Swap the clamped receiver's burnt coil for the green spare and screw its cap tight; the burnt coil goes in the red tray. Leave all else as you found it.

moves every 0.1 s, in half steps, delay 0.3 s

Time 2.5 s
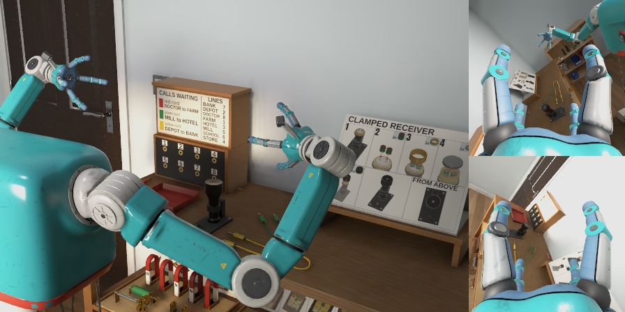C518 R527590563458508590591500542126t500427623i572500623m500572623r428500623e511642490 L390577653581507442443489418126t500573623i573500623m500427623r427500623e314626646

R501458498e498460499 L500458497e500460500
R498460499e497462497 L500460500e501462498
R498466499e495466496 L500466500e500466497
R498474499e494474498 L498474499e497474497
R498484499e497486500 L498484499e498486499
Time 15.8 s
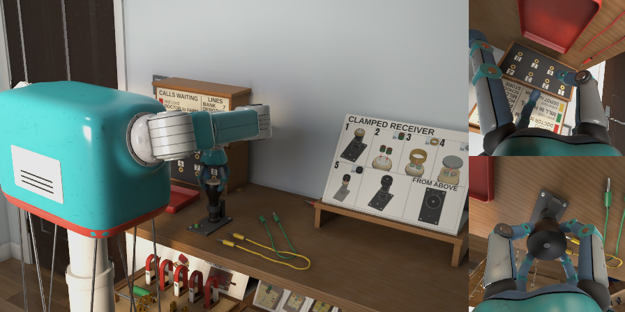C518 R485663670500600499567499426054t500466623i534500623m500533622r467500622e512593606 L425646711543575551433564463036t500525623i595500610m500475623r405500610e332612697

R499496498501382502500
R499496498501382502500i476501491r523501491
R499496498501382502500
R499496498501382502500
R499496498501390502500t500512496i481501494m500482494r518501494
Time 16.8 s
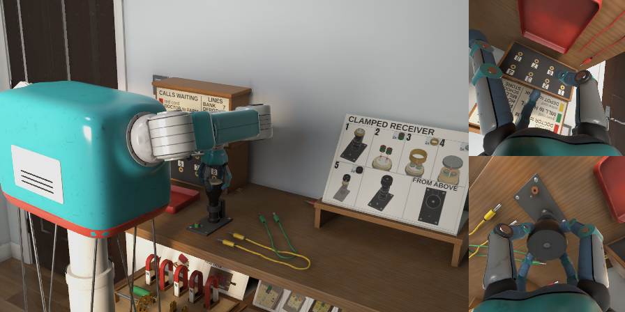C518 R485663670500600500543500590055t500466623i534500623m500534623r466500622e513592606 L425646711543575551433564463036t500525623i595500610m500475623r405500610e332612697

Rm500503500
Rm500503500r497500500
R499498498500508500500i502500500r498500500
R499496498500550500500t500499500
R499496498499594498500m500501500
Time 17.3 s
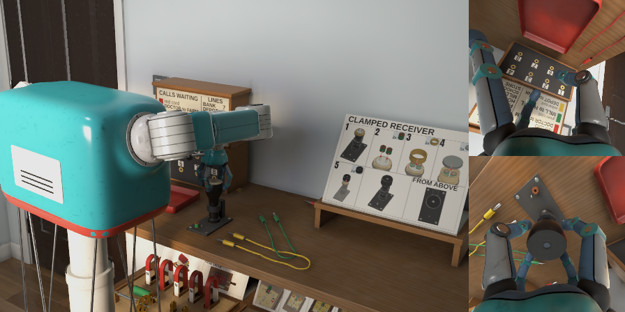C518 R485663670500600500541500591064t500461623i539500623m500538623r462500623e513593606 L425646711543575551433564463036t500525623i595500610m500475623r405500610e332612697

R499496498497614500500
R499498498498618501500r499500500
R499498498500618500500
R499498498499618498500
R499496498497618500500
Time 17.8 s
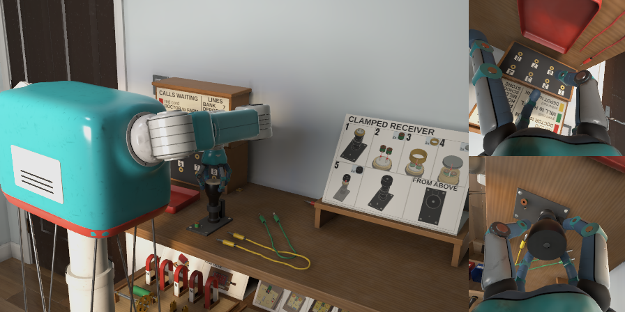C518 R485663670500600499590500543067t500460623i540500623m500540623r460500623e513592606 L425646711543575551433564463036t500525623i595500610m500475623r405500610e332612697

R499496498498618501500
R499496498500618500500
R499498498499618498500
R499498498497618500500
R499498498498618501500
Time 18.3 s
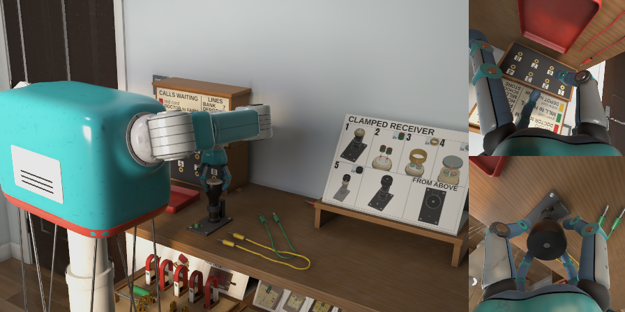C518 R485663670500600500578500437067t500460623i540500623m500540623r460500623e513593606 L425646711543575551433564463036t500525623i595500610m500475623r405500610e332612697

R499498498500618500500
R499496498499618498500
R499496498497618500500
R499498498498618501500
R499498498498618501500
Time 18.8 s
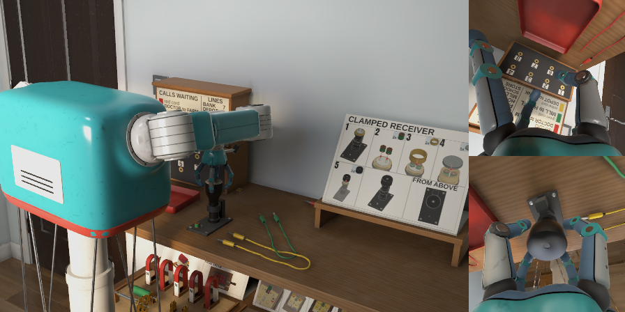C518 R485663670500600500477500403067t500460623i540500623m500540623r460500623e513593605 L425646711543575551433564463036t500525623i595500610m500475623r405500610e332612697

R499496498497618500500
R499496498497618500500
R497498500499618498500t500504500i496500500m500496500r504500500
R499498498499618498500t500505500i495500500
R499496498498610501500i495500500m500496500r504500500
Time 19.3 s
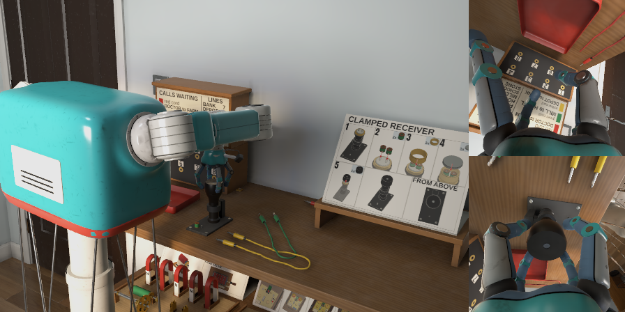C518 R485663670500600499405500467067t500460623i540500623m500540623r460500623e513593606 L425646711543575551433564463036t500525623i595500610m500475623r405500610e332612697

R500496500500570500500t500504500i495500500m500496500r504500500
Rt500501500i496500500m500496500r504500500
Rt500507498i489500497m500490498r510500498
Rt500518494i474500490m500475491r525500491
R499498498t500528489i462500481m500463482r537500482
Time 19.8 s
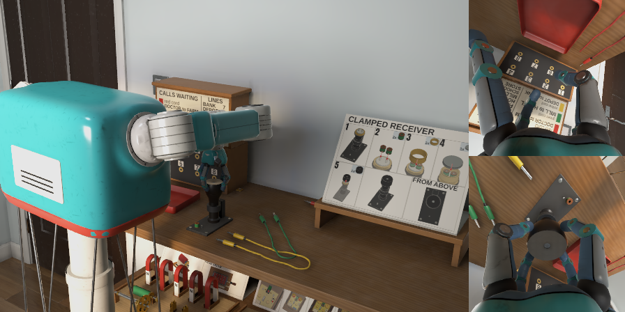C518 R485663670500600500420500560058t500464623i536500623m500536623r464500623e513593606 L425646711543575551433564463036t500525623i595500610m500475623r405500610e332612697

Rt500526489
R499496498500492500500t500524490i466500484m500467485r532500485
R499496498500450500500t500521492i469500486m500470487r530500487
R499496498501406502500t500520493i471500488m500471489r528500489
R499496498501386502500t500519493m500473489r527500489
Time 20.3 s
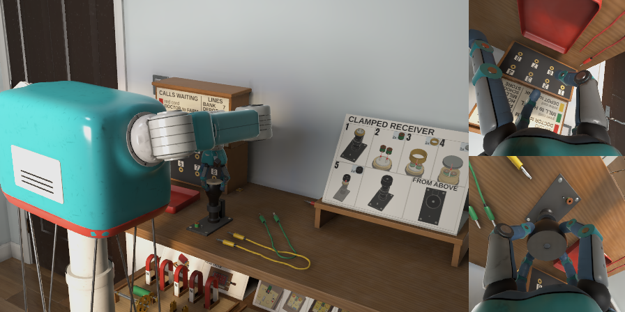C518 R485663670500600500420500560053t500467622i533500622m500533622r467500622e513593606 L425646711543575551433564463036t500525623i595500610m500475623r405500610e332612697

R498496497503382500500i472500489r526500490
R498496497502382499500t500518494i473500490m500473490
R499496498502382499500m500474490
R498496497503382500500r525500490
R498496497503382500500
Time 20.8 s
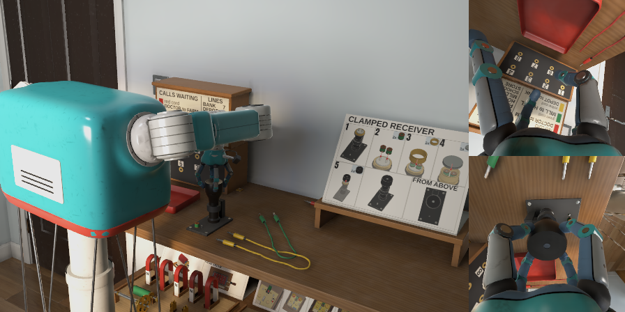C518 R485663670500600500404500472054t500466622i534500622m500534622r466500622e513593606 L425646711543575551433564463036t500525623i595500610m500475623r405500610e332612697

R499496498501382502500
R500496497501380502500
R500496497503382500500
R500496497503382500500t500518494i474500490m500475491r525500491
R500496497503382500500
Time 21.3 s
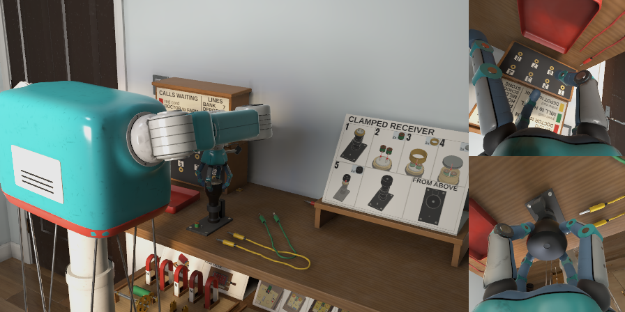C518 R485663670500600499472499404054t500466622i534500622m500534622r466500622e513593606 L425646711543575551433564463036t500525623i595500610m500475623r405500610e332612697

R500496497503382500500
R500496497503380500500
R499496498501382502500
R499496498500382500500
R499496498503382500500
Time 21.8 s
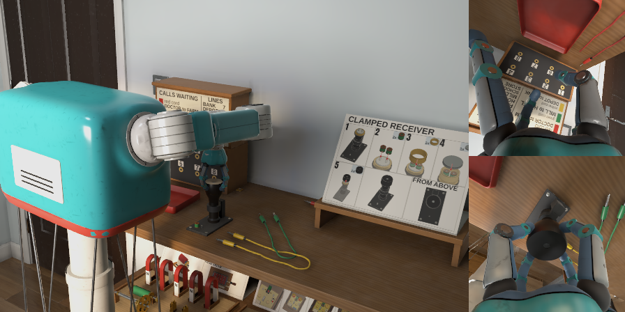C518 R485663670500600500582500442054t500466622i534500622m500533622r466500622e513592606 L425646711543575551433564463036t500525623i595500610m500475623r405500610e332612697

R499496498503382500500
R499496498501382502500
R499496498501382502500
R499496498501388502500t500513496i480500494m500481494r519500494
R499496498500430500500t500504499i493500499m500493499r507500499
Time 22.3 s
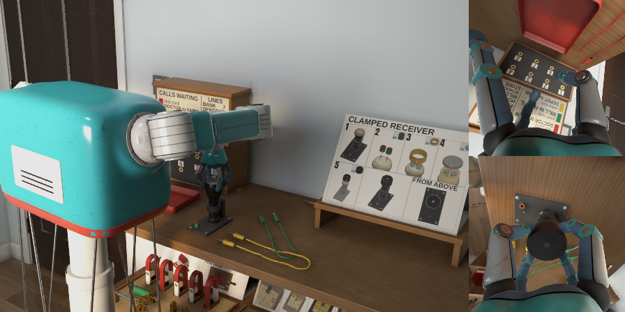C518 R485663670500600500588500548054t500466622i534500623m500533622r466500622e513592606 L425646711543575551433564463036t500525623i595500610m500475623r405500610e332612697

R499496498500476500500t500499500i501500500m500501500r499500500
Rt500498500i502500500m500502500r498500500
R499498498t500497500i503500500m500503500r497500500
Rt500496500i503500500m500504500r496500500
Rt500497500m500503500r497500500
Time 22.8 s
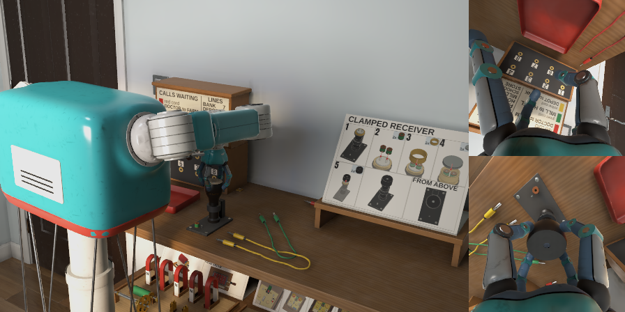C518 R485663670500600500541500591056t500465623i535500623m500535623r465500623e513592606 L425646711543575551433564463036t500525623i595500610m500475623r405500610e332612697

Ri503500500m500503500r497500500
R499498498500508500500t500499500
R499498498500550500500
R499496498500594500500m500501500r499500500
R499496498499614498500t500499500i501500500
R499496498497618500500
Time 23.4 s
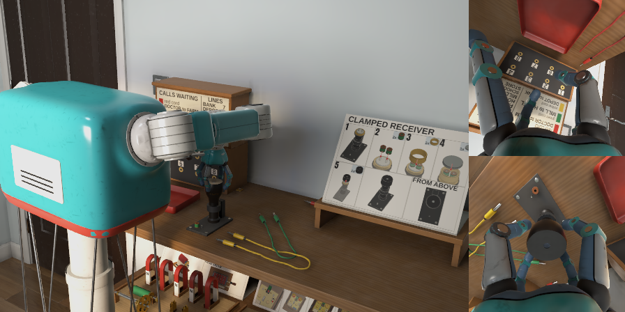C518 R485663670500600499543501590065t500461623i539500623m500539623r461500623e513592606 L425646711543575551433564463036t500525623i595500610m500475623r405500610e332612697

R499498498498618501500
R499498498500618500500
R499496498499618498500
R499496498497618500500
R499498498498618501500
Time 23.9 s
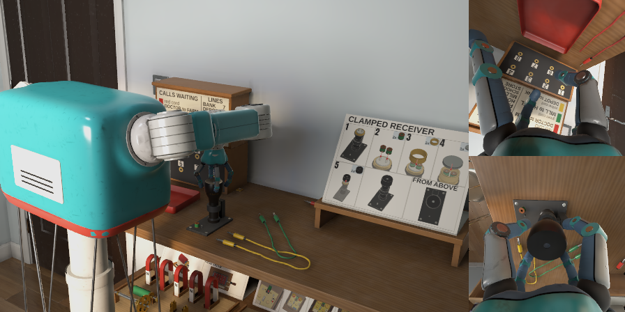C518 R485663670500600499598500522067t500460623i540500623m500540623r460500623e513593606 L425646711543575551433564463036t500525623i595500610m500475623r405500610e332612697

R499498498500618500500
R500496497499618498500
R499496498497620500500
R499498498498620501500
R499498498500618500500
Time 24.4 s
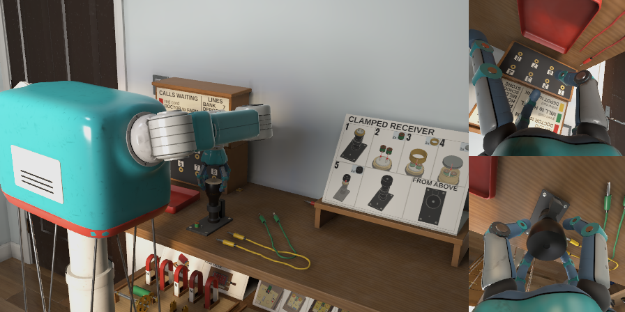C518 R485663670500600500553500415067t500459623i540500623m500540623r460500623e513593606 L425646711543575551433564463036t500525623i595500610m500475623r405500610e332612697

R499496498499618498500
R499496498497618500500
R499498498498618501500
R499498498498618501500
R499498498497618500500
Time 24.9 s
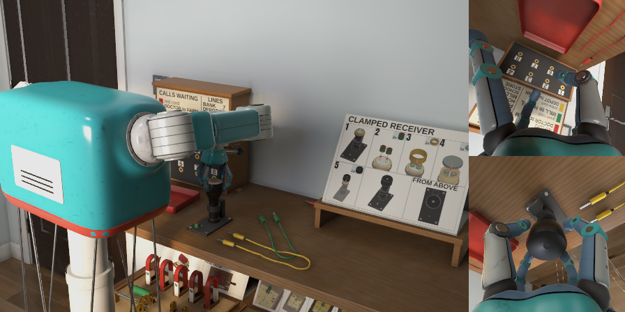C518 R485663670500600500446500416067t500459623i540500623m500540623r460500623e513592606 L425646711543575551433564463036t500525623i595500610m500475623r405500610e332612697

R499498498497618500500t500504500i496500500m500496500r504500500
R499496498499618498500i495500500
R499496498499610498500t500504500m500496500r505500500
R499496498500568500500t500504500i495500500m500496500r504500500
Rt500504500i496500500m500496500r504500500
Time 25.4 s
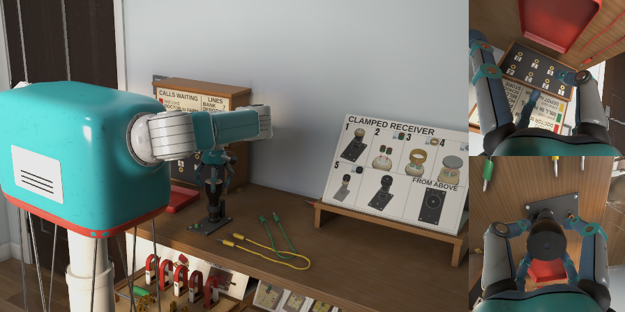C518 R485663670500600499401500512066t500460623i540500623m500540623r460500623e513593606 L425646711543575551433564463036t500525623i595500610m500475623r405500610e332612697

R499498498500504500500t500507499i489500498m500489498r511500498
Rt500517494i474500490m500474491r527500490
Rt500527489i462500481m500463482r538500481
Rt500524490i466500483m500466484r535500483
R499496498500490500500t500521492i470500487m500470487r531500487
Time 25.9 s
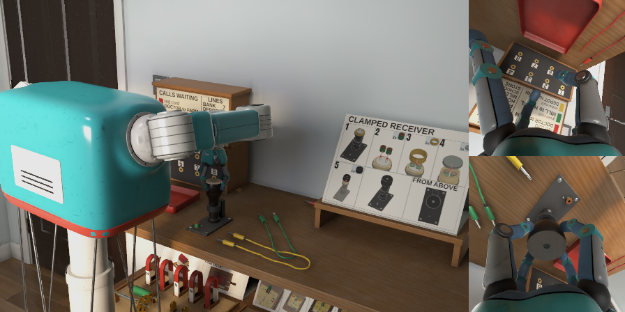C518 R485663670500600500420500560057t500465623i535500623m500535623r464500623e513593606 L425646711543575551433564463036t500525623i595500610m500475623r405500610e332612697

R500496497500450500500t500519494i472500489m500472489r528500489
R500496497500406500500t500518494i474500490m500474490r527500490
R502496499503386500500t500517494r526500490
R502496499503382500500i475500491m500475491r525500491
R502496499503382500500t500516495m500476491
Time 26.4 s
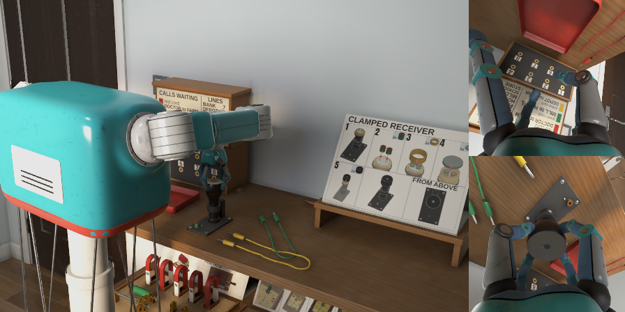C518 R485663670500600500416500554053t500466622i533500623m500533622r466500622e513593606 L425646711543575551433564463036t500525623i595500610m500475623r405500610e332612697

R500496500502382499500i476500491
R500496500502382499500
R500496500503380500500
R500496500503380500500
R500496500503382500500
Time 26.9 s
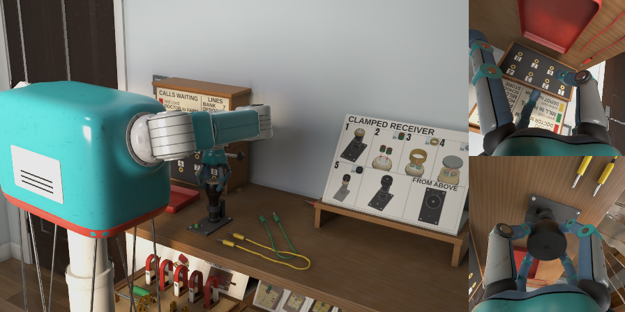C518 R485663670500600499418500442054t500466622i533500623m500534623r466500623e513593606 L425646711543575551433564463036t500525623i595500610m500475623r405500610e332612697

R500496500503382500500
R500496500503382500500
R500496500503382500500
R500496500501382502500t500516495i477500491m500477491r525500491
R500496500501382502500
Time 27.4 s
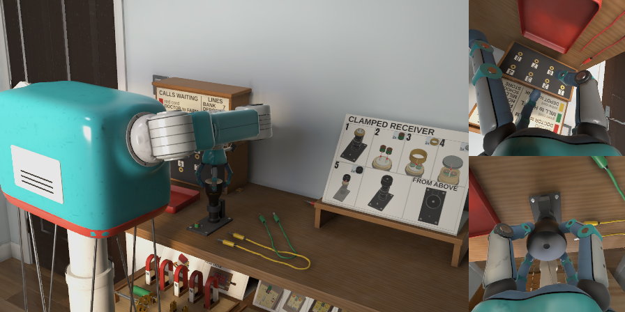C518 R485663670500600499506499400054t500466622i533500623m500534623r466500623e513592606 L425646711543575551433564463036t500525623i595500610m500475623r405500610e332612697

R498496501503382500500
R499496498503380500500
R499496498503382500500
R497496500501382502500
R499496498501382502500
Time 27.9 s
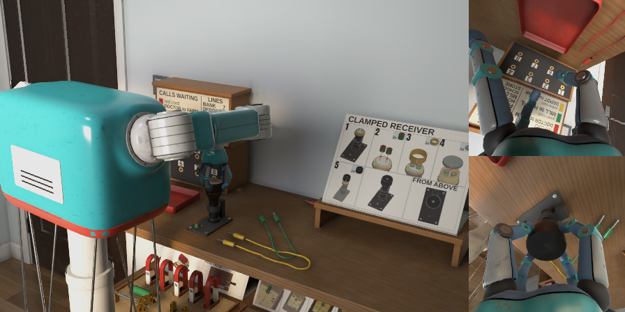C518 R485663670500600500596500472054t500466623i533500622m500533622r466500623e512592606 L425646711543575551433564463036t500525623i595500610m500475623r405500610e332612697

R499496498503382500500
R499496498502390499500t500513496i481500494m499482494r520500494
R499496498500430500500t500504499i493500499m500494499r507500499
Rt500499500i501500500m500501500r499500500
Rt500498500i502500500m500502500r498500500
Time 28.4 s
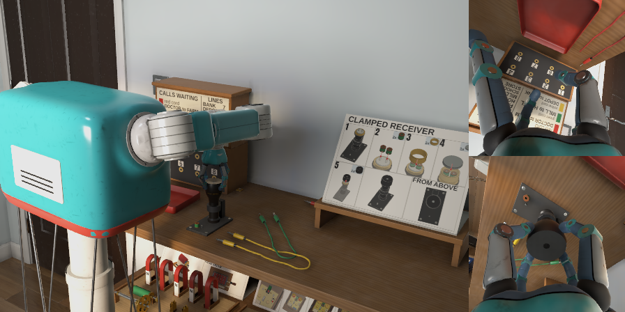C518 R485663670500600500567500575054t500466623i533500623m500533622r466500623e513592606 L425646711543575551433564463036t500525623i595500610m500475623r405500610e332612697

R499498498t500497500i503500500m500503500r497500500
R499498498500500500500t500496500i503500500m500504500r496500500
Rm500503500
Ri503500500m500503500
R499498498500508500500i503500500
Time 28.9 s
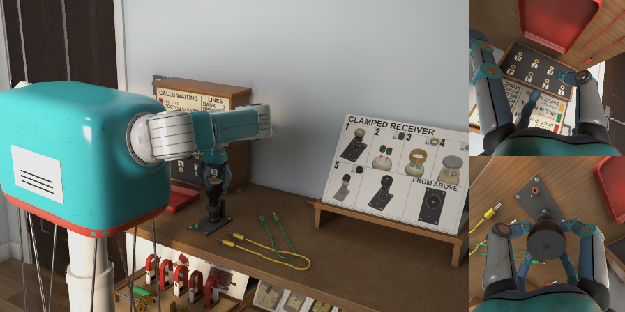C518 R485663670500600500541500591060t500463623i536500623m500536622r463500623e513592606 L425646711543575551433564463036t500525623i595500610m500475623r405500610e332612697

R499498498500550500500r499500500
R499498498500594500500
R499496498498614501500m500501500
R499496498497618500500
R499498498497618500500
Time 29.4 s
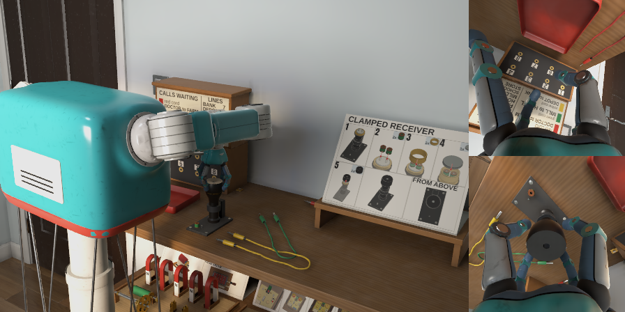C518 R485663670500600500563500578066t500460623i540500623m500539622r460500623e513592606 L425646711543575551433564463036t500525623i595500610m500475623r405500610e332612697

R499498498499618498500t500499500
R500496497500618500500
R499496498500618500500
R499498498498618501500
R499498498497618500500
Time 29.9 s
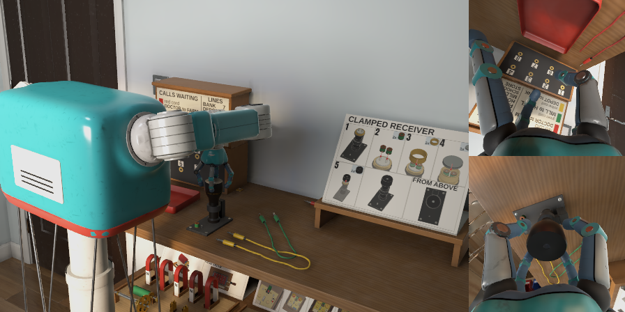C518 R485663670500600499597500478067t500460623i540500623m500540622r460500623e512592606 L425646711543575551433564463036t500525623i595500610m500475623r405500610e332612697

R499496498497620500500
R499496498499618498500
R499496498499618498500
R499498498500618500500
R499498498498618501500
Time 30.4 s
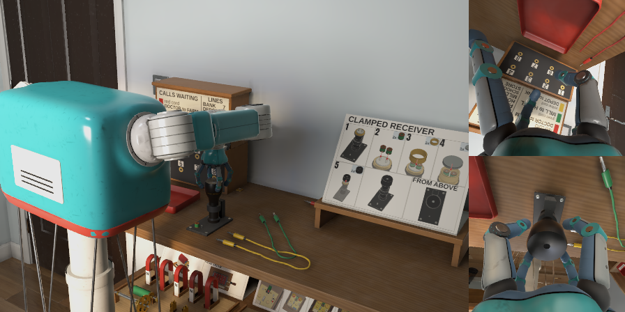C518 R485663670500600499522499402067t500459623i540500623m500540622r460500623e513592606 L425646711543575551433564463036t500525623i595500610m500475623r405500610e332612697

R499498498498618501500
R499496498497618500500
R499496498497620500500
R499496498499618498500
R499498498499618498500t500504500i496500500m500497500r504500500
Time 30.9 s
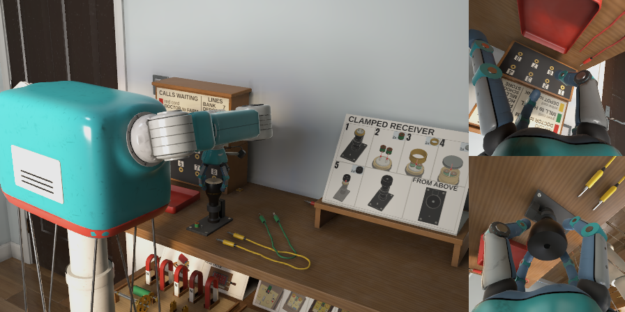C518 R485663670500600500429500429067t500459623i540500623m500540622r460500623e513593606 L425646711543575551433564463036t500525623i595500610m500475623r405500610e332612697

R500498500498618501500t500505500i495500500m500496500r505500500
R499498498498610501500m500496501
R499496498500568500500t500504500i495500500m500496501r505500500
R499496498500524500500t500504500m500496500
Rt500510497i485500496m500486496r514500496
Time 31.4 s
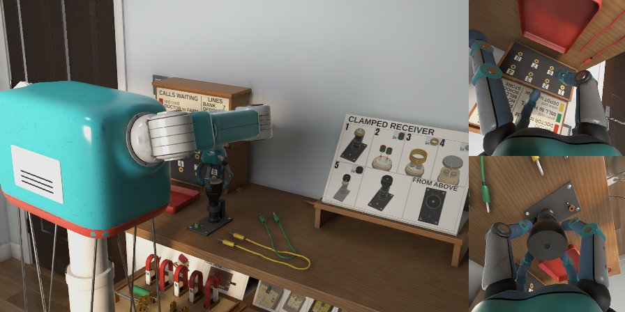C518 R485663670500600500410500543061t500463623i537500623m500538622r463500623e513593606 L425646711543575551433564463036t500525623i595500610m500475623r405500610e332612697

Rt500520493i471500488m500472488r529500488
Rt500526489i463500482m500464483r536500482
Rt500523491i466500485m500468486r533500485
Rt500521492i469500487m500470488r531500487
Rt500519493i471500488m500472489r529500488
Rt500518494i472500489m500474490r527500489
